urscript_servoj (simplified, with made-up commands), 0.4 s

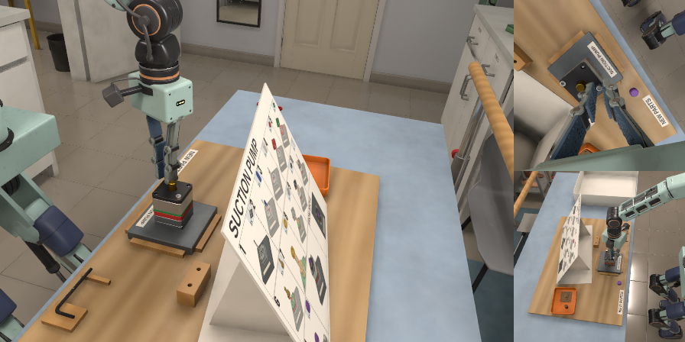R joints 3 15 6 112 -2 53 -63, 456 17 129, 0 1 -100, -92 39 0, 13. Torso joints 279. Base. Camera 778 -587 569, -20 82 -54, 96 27 6
servoj([0.0574, 0.2663, 0.1065, 1.9540, -0.0270, 0.9250, -1.1049])
rq_move(230)
set_torso([0.279])
set_base([0.000, 0.000, 0.0000])

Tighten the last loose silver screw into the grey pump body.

servoj([0.1893, 0.2687, 0.2619, 1.9599, -0.0829, 0.9199, -2.0279])
